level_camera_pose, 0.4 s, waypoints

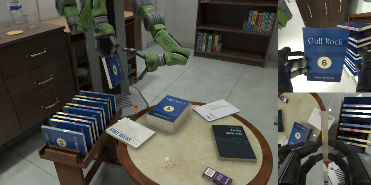R -150 366 1009, 18 94 -29, -97 23 13, 7, tips 18 -10 146, 18 13 146, -18 13 146, -18 -10 145. L -67 431 1039, -97 22 14, 18 94 -29, 126, tips 19 83 141, 18 -83 141, -18 -83 141, -18 83 141. Base. Camera 1150, -2 49 87, 100 4 0
R463591502518594471403523513007t500500500i500500500m500500500r500500500 L483608510403522514518594471126t500500500i500500500m500500500r500500500 B500500500

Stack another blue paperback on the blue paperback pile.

R463591502518594471404523513000t500522487i500466480m500466480r500530482 L472611511404525512520593470126r500501500
